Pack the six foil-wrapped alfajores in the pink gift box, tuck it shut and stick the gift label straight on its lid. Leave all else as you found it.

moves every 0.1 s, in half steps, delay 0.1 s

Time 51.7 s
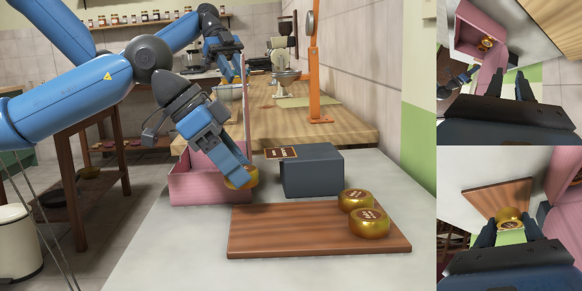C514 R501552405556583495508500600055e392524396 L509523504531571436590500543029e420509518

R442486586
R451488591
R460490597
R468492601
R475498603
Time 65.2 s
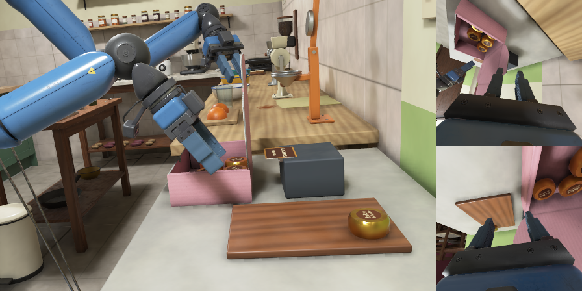C514 R498552410557582496505501600067e389524396 L509523504531571436590500544029e420509518

R565516419501500502500
R574514432
R585510444498502501500
R595506457498502501500
R598504467501502502500
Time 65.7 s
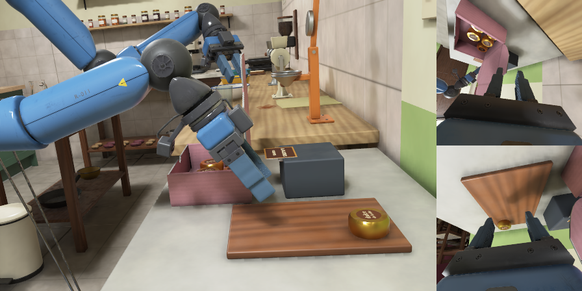C514 R518556390555583496506501600067e409519394 L509523504531571436590500544029e420509518

R599504472
R593502474500504500500
R573500481
R549500489
R525498497
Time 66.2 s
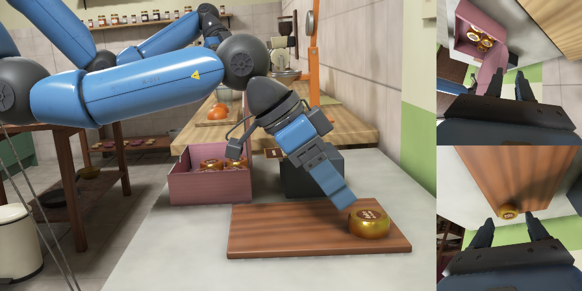C514 R542557383554584496508500600067e431508391 L510524504531571436590500544029e420509518

hold
hold
hold
R500500500
hold
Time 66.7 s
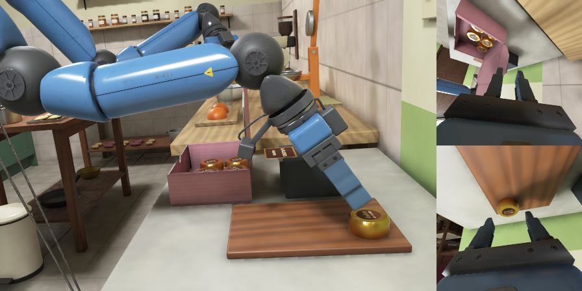C514 R543557383555584496508500600067e432508391 L509523504531571436590500543029e420509518

R504506499
R510518500
R514532499
R519540498
R520538500500500500496
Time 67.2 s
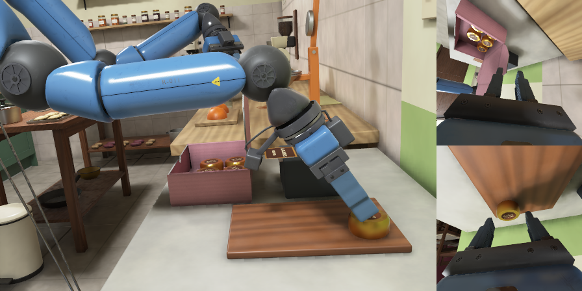C514 R547563382555584496508500600067e435505391 L509523504531571436590500544029e420509518

R517534500
R512522499
hold
R500500500500500500496
hold
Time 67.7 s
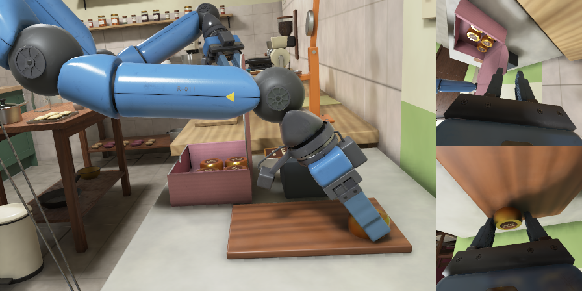C514 R550569382555584496508500600060e440501390 L510524504531571436590500543029e420509518

R498498501500500500496
hold
R500500500500500500496
hold
hold
R493482500
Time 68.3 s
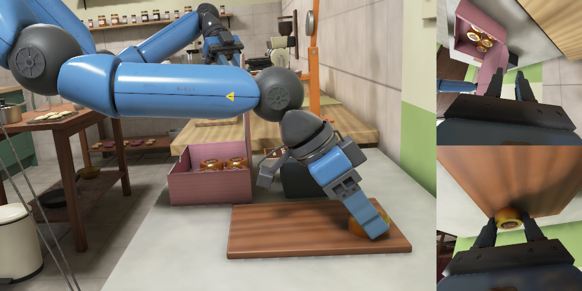C514 R549569382555584496508500600055e440501390 L509523504531571436590500543029e420509518

R481462502
R460450507
R439450515500498500500
R418462524
R404474532500498500500
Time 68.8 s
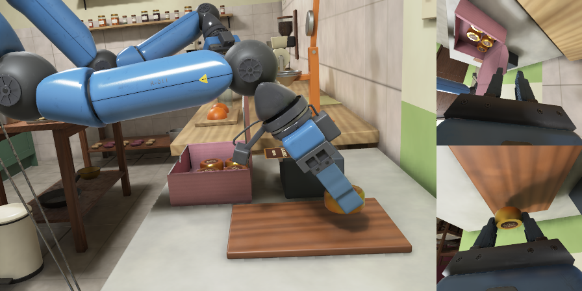C514 R536557385555584496507500600055e424512392 L510523504531571436590500543029e420509518

R398480534
R399482532500498500500
R403482540
R407480549
R415478560
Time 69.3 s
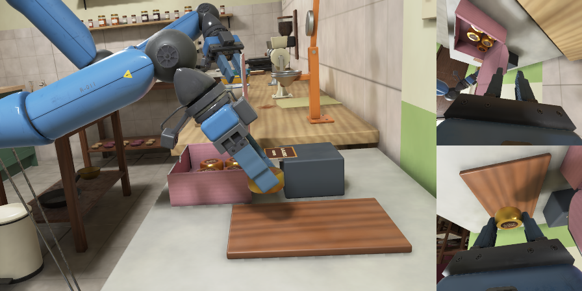C514 R509552396555583497505500600055e400522395 L509523504531571436590500543029e420509518

R422478570
R431480581
R438486588
R448496594
R457504597501500502500
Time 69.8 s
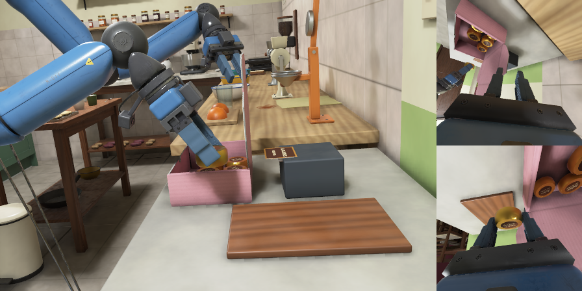C514 R491547418555583497506500600055e387524397 L509523504531571436590500543029e420509518

R463514597501502502500
R472522593
R480520574500502500500
R487514552
R492506526
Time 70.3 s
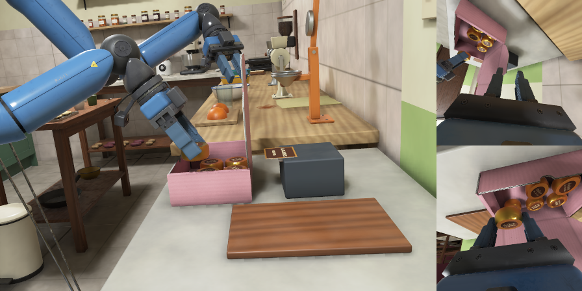C514 R484552440554584495508501600055e388524400 L509524504531571436590500544029e420509518

R498502507
R500500500
hold
R500502500
R504518499
